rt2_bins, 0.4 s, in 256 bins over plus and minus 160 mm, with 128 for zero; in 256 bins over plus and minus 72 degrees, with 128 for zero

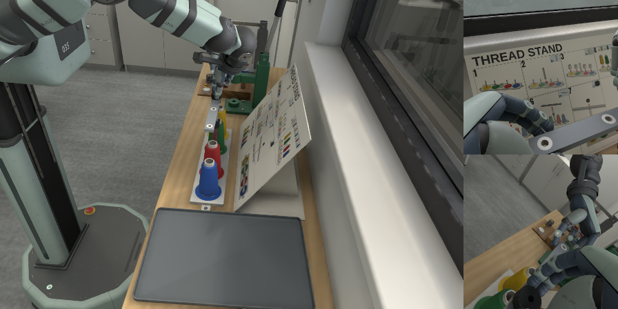R 499 0 1010, -17 -1 -98, -11 99 1, 23, tips 13 21 105, 20 57 106, 5 57 106, -8 33 56. L 499 134 990, -1 -71 -70, -100 1 1, 22, tips 12 -22 104, 20 -57 105, 6 -57 105, -8 -34 55. Base. Camera 559 -787 1430, -1 78 -62, 100 6 7

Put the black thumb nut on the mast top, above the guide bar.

0 127 127 128 128 128 58 237 129 146 122 127 121 126 128 120 125 128 128 126 128 128 128 128 128 128 187 128 128 128 128 128 128 128 128 128 128 128 128 128 128 128
